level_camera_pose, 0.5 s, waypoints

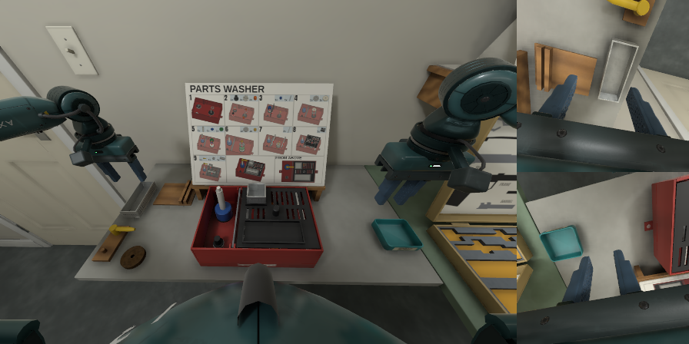R 270 277 228, 1 100 1, -100 1 1, 29. L -370 342 359, 1 100 3, -100 1 -1, 66. Base. Head 0 42. Camera 478, 0 67 74, 100 0 0
R568569307501600501400501501029 L408585340501600503400501499066 B500500500 E500500

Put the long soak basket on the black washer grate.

L400594341500600501400500498066
